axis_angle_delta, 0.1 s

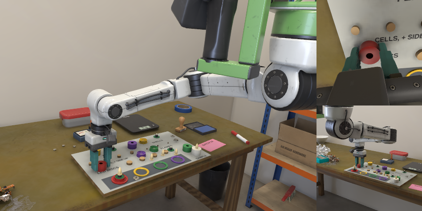R 845 112 774, 0 0 -100, -17 -98 0, 38. Camera 247 626 1234, 56 -77 -29, -79 -60 7

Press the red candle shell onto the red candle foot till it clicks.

position: -0.2 0.0 1.7; gripper: 2.7
